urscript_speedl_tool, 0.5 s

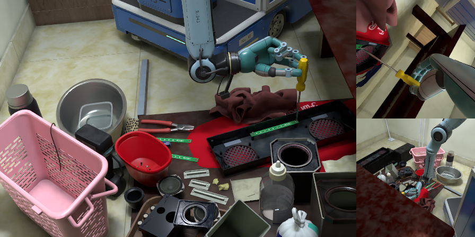R 249 775 1072, 82 -2 -57, 57 3 82, 16, tips 17 40 147, 27 74 149, 7 74 149, -12 52 66, -26 49 61. Camera 1002, -6 65 76, 100 10 0

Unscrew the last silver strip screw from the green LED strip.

speedl(in_tool([0.002, -0.004, 0.000, -0.92, -0.03, 0.00]), a=5)
rq_move(251)
set_thumb([0.000, 0.000, 0.000])
set_index([0.000, 0.000, 0.000])
set_middle([0.000, 0.000, 0.000])
set_ring([0.000, 0.000, 0.000])
set_little([0.000, 0.000, 0.000])
